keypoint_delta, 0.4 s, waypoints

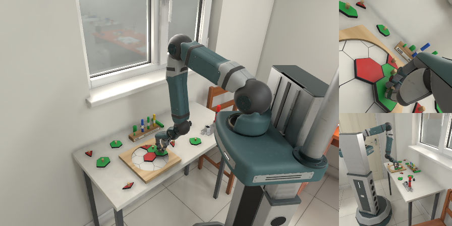R -12 809 946, -3 100 2, -68 -3 73, 3, tips 15 34 125, 24 51 126, 6 55 126. Base. Camera 859, 2 52 85, 100 -4 0

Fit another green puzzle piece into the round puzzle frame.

R498506499498500503504500496t500506498i499497499m500496498 B500500500
